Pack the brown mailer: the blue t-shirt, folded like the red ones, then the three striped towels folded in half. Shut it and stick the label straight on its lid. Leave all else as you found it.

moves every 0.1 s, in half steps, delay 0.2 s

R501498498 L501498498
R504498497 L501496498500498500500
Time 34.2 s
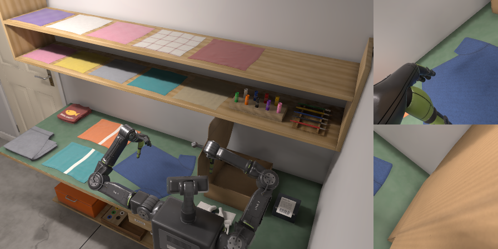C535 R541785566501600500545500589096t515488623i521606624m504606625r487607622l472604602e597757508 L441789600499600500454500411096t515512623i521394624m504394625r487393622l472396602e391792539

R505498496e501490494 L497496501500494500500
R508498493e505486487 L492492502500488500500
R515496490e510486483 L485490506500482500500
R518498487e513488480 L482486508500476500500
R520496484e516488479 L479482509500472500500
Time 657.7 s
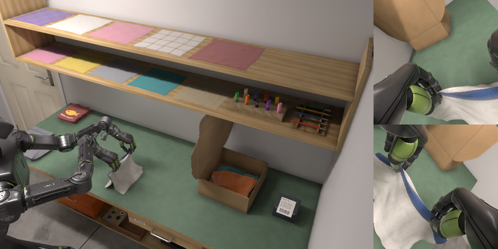C535 R401797576511599500599489502000t516543622i521560625m504558625r488555622l473556609e386751498 L416797609511599500401511504001t515458622i521441625m504442624r487445621l472443609e322790614

R506456490498480487500 L480454498500480488500
R507456488500482488500 L480456498500480488500
R507456488500482488500 L480458498498480487500
R506458490500482488500 L479458497498482487500
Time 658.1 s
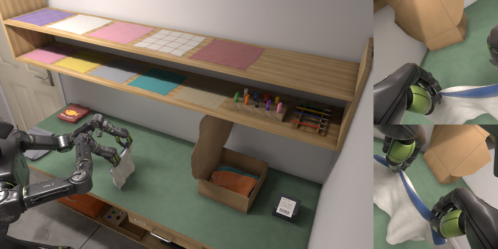C535 R403787575520598501597480516000t516544622i521560625m504558624r488555622l473556609e388745493 L413787610520598501403520489001t515458622i521441625m504442624r487445621l472443609e320791614

R506460490500482488500e508470473 L480458496500482488500
R506460490500482488500e507472474 L480460496500480488500
R506460490498482487500 L479460493500480488500
R507460488498482487500 L479460493500480488500
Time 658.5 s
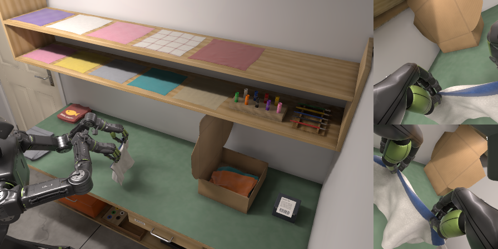C535 R405779573529596504591471529000t516544622i521560625m504558624r488555622l473556609e390739488 L409778609529596504408529476001t515457622i521441625m504442624r487445621l472443609e319792614

R507464488500480488500 L478462490499480490500
R504464489500480488500e507494472 L478462490498480487500
R504464489500482488500 L479464488498480487500
R504466489500482488500 L479466488500482488500
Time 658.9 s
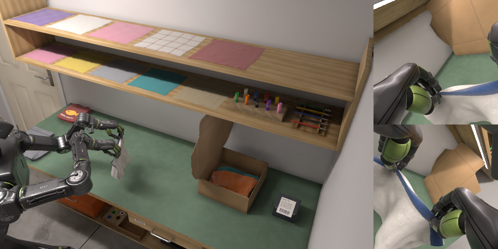C535 R407771572537593508583464543000t516544622i521560625m504558624r488555622l473556609e392736481 L405770608537593508415537462001t514457622i521441625m504441624r487445621l472443609e320792613

R506466490500482488500 L477466487500482488500
R506468490500482488500 L477468487500480488500
R503468490500482488500 L478468486499480490500
R503472490500484488500 L480470487499482490500
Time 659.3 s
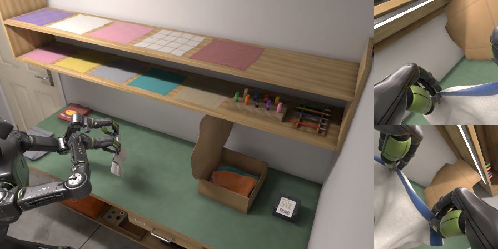C535 R408763570543589513573457554000t517544622i521561625m504558624r488555622l473556609e393734475 L401763606544589513425544450001t514457622i521441625m504441624r487445621l472443609e322792611

R503476490499486490500 L482476488499486490500
R502484492499490493500 L487484490499490493500
R501488494500494496500 L491488495499494497500
L495494497500496500500
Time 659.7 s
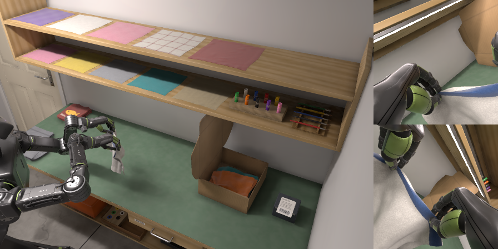C535 R409758569549586518562452562000t517544622i521561625m504558624r488555622l473556609e393732470 L397758603549585517436549441001t514457622i521441625m504441624r487445621l472443609e325791609

hold
R501498498
hold
hold
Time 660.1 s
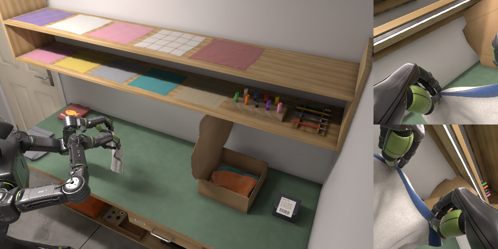C535 R409757569550585519560451563000t517544622i521561625m504558624r488555622l473556609e393732469 L397757603550585519438550440001t514457622i521441625m504441624r487445621l472443609e326791609

Re504526500
Re508564507
R497502498500500500500e506590517
Re500594521
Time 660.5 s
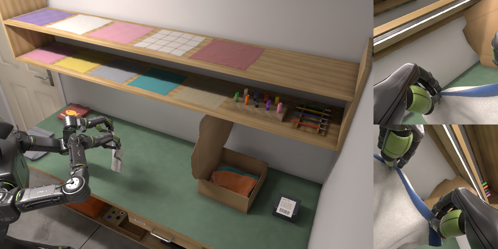C535 R410757569550585519560451563000t517544622i521561625m504558624r488555622l473556609e394738470 L397757603550585519438550440001t514457622i521441625m504441624r487445621l472443609e326791609

Re494588524
Re488588525
Re481582535
Re475582537
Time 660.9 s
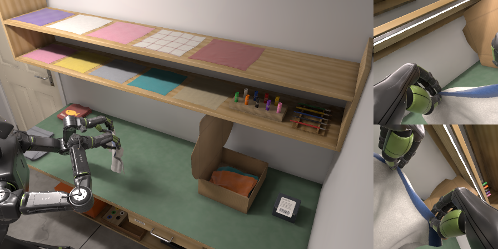C535 R410757569549585519560451563000t517544622i521561625m504558624r488555622l473556609e393757476 L397757603549585519438550440001t514457622i521441625m504441624r487445621l472443609e326791609

Re469580540
Re462576543
Re458566547
Re463550537
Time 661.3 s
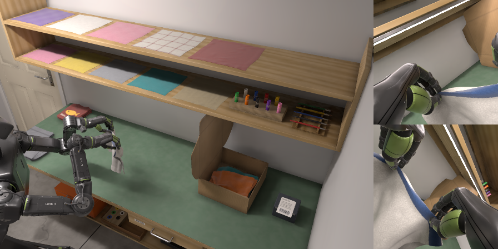C535 R410757569549585519560451563000t517544622i521561625m504558624r488555622l473556609e386774484 L397757603549585519437550440001t514457622i521441625m504441624r487445621l472443609e326791609

hold
hold
R497498496500500500500
hold
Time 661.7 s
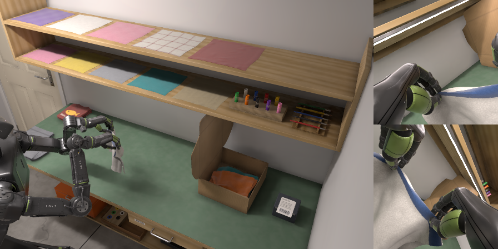C535 R410757569550585519560451563000t517544622i521561625m504558624r488555622l473556609e381781489 L397757603549585519437550440001t514457622i521441625m504441624r487445621l472443609e326791609

hold
R499498497
hold
hold
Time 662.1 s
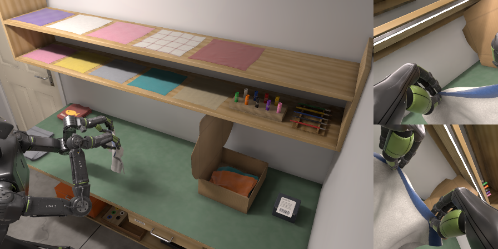C535 R410757569549585519560451563000t517544622i521561625m504558624r488555622l473556609e381780489 L397757603549585519437550440001t514457622i521441625m504441624r487445621l472443609e326791609

hold
hold
hold
hold
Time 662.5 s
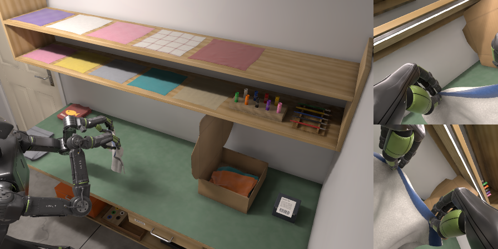C535 R410757569549585519560451563000t517544622i521561625m504558624r488555622l473556609e381780489 L397757603549585519437550440001t514457622i521441625m504441624r487445621l472443609e326791609

hold
hold
Le505508487
L498496499e512522461
Le518530443
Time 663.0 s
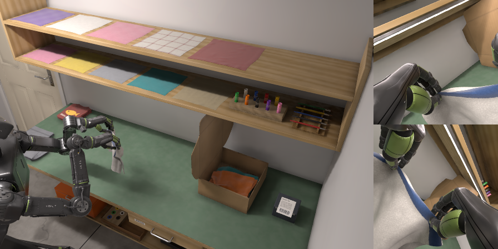C535 R410757569549585519560451563000t517544622i521561625m504558624r488555622l473556609e381780489 L397757603549585519437550440001t514457622i521441625m504441624r487445621l472443609e326791608

L498498499e517528436
Le516526434
L497498498e515520435
L496500500e510512457
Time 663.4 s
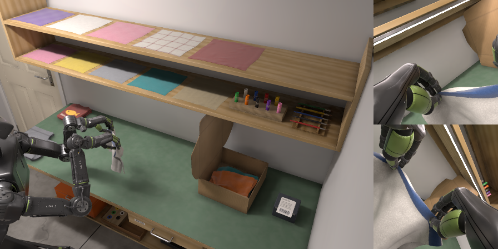C535 R410757569549585519560451563000t517544622i521561625m504558624r488555622l473556609e381780489 L397757603550585518437550440001t514457622i521441625m504441624r487445621l472443609e330797594

hold
hold
hold
L498496499 B500499501
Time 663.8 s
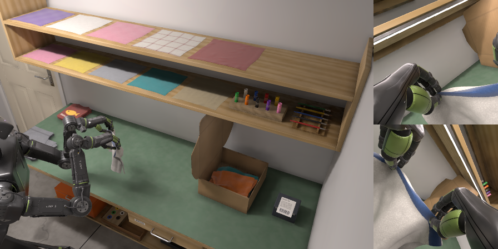C535 R410757569549585519560451563000t517544622i521561625m504558624r488555622l473556609e381780489 L397757603549585518437550440001t514457622i521441625m504441624r487445621l472443609e331799589

B501495504
B502488510
B504480516
B505472523
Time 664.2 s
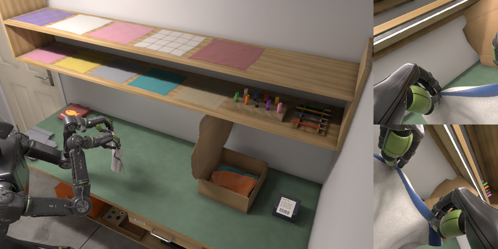C535 R409757570549585519560451563000t517544622i521561625m504558624r488555622l473556609e383780488 L396757603549585519438550440001t514457622i521441625m504441624r487445621l472443609e331799587

B507465529
B509459534
B510454538
L500498500500498500500 B511449543
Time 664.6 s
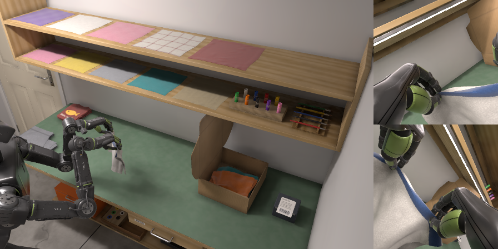C535 R412757567548585523555451568000t517544622i521561625m504558624r488555622l473556609e392781484 L396757599548585523442550435001t514457622i521441625m504441624r487445621l472443609e333799578

B512444547
B513440550
B514436553
B515434555
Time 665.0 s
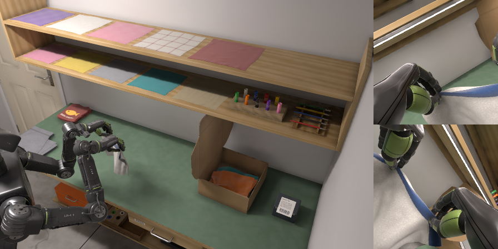C535 R416757564544585529545451574000t517545622i521561625m504557624r488555622l473556609e409781479 L397757594544585529452550428001t514457622i521442624m504441624r487445621l472443609e337799564

B516433556
B516433556
B515433556
B515434555
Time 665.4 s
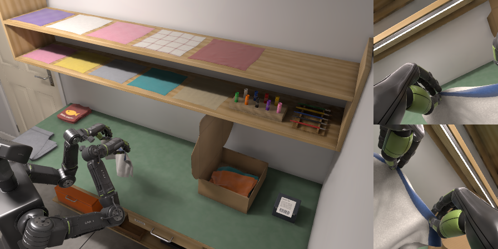C535 R423757560539585536532451581000t517545622i521561625m504557624r488555622l473556609e429780476 L398757587539585536465550421001t514457622i521442624m504441624r487445621l472443609e344799547

B515436554
B514440551
B513443548
B511447544
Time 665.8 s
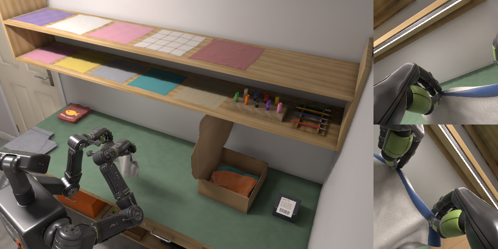C535 R430757558532585542519451585000t518545622i521561625m504557624r488555622l473556609e449780476 L401757580532585542478550416001t514457622i521442624m504441624r487445621l472443609e354799533

L496496500 B510452540
B509458535
B507464530
B505471524
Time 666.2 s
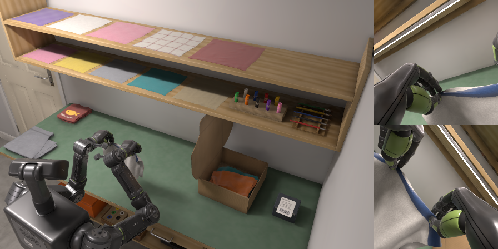C535 R435757557526585546508451587000t518545622i521561625m504557624r488555622l473556609e465780478 L404757576526585546489550414001t514457622i521442624m504441624r487445621l472443609e362799523

B504479517
B503486511
B501494505
B500496501
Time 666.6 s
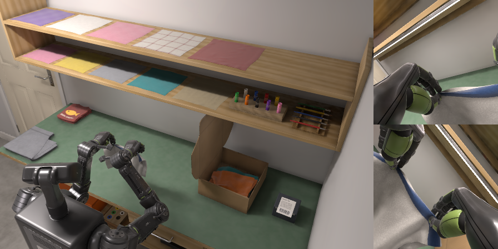C535 R438757557523585547502451587000t518545622i521561625m504557624r488555622l473556609e471780480 L406757573523585547495550413001t514457622i521442624m504441624r487445621l472443609e367799518

B500492500
B500484500
B500477500
B500469500
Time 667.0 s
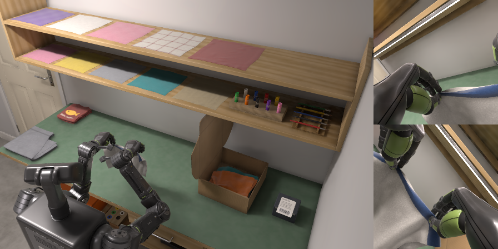C535 R438757557524585547501451587000t518545622i521561625m504557624r488555622l473556609e475780478 L406757573524585547496549413001t514457622i521442624m504441624r487445621l472443609e370799517

B500462500
B500456500
B500452500
B500447500
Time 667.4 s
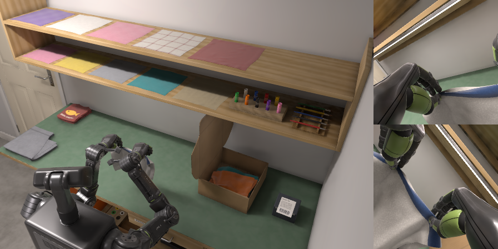C535 R453757550523585547501451587000t518545622i521561625m504557624r488555622l473556609e489781471 L420757566523585547495550413001t514457622i521442624m504441624r487445621l472443609e384799510

B500442500
B500439499
B500436499
B500433500
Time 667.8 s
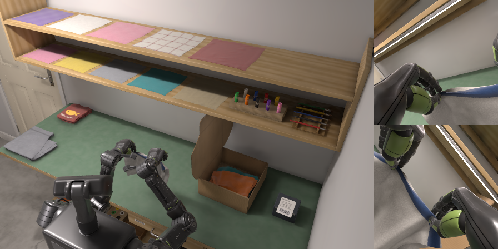C535 R474757540523585547501451587000t518545622i521561625m504557624r488555622l473556609e511781460 L441757556523585547496550413001t514457622i521442624m504441624r487445621l472443609e406799499

B500432500
B500432500
B500433500
B500434500
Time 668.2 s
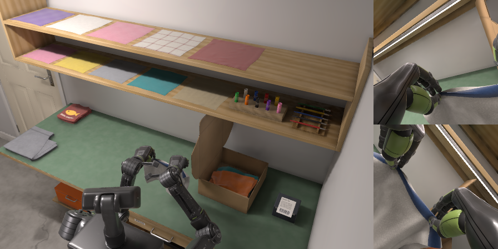C535 R500757526523585547501451587000t518545622i521561625m504557624r488555622l473556609e537780447 L468757542523585547495550413001t514457622i521442624m504441624r487445621l472443609e432799486

B500436499
B500438499
B500442500
B500446500
